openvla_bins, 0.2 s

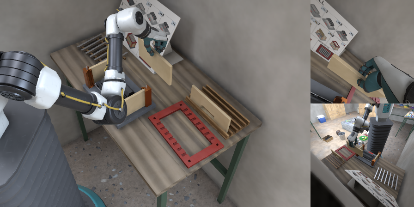R -3 -205 1239, 2 68 74, 80 -46 39, 8, tips 15 34 124, 24 58 125, 6 57 125, -10 42 56, -22 42 51. Base. Camera 1071, 0 -65 -76

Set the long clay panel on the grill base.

91 120 137 127 130 127 0 128 128 128 128 128 128 128 128 128 128 128 128 128 128 128 128 128 128
